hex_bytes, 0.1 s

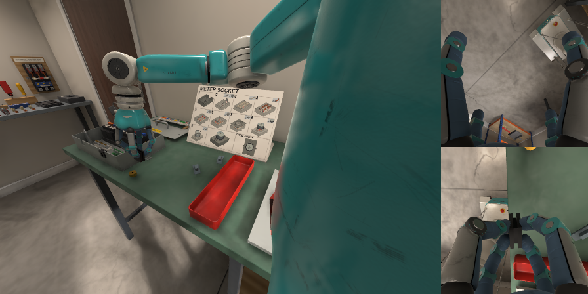R -242 227 366, -8 99 -13, 96 11 26, 16, tips 0 -13 121, 16 0 122, 0 17 123, -14 0 123. L -470 -80 -70, 0 100 0, 50 0 87, 126, tips 0 73 123, 73 0 123, 0 -73 123, -73 0 123. Base. Head -60 30. Camera 368, 0 50 87, 100 0 0

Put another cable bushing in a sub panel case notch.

8057FC803800800800FE98008008008008008008008007F380080080080880080380080080000080080080080080080080080080080080080094C800801800800
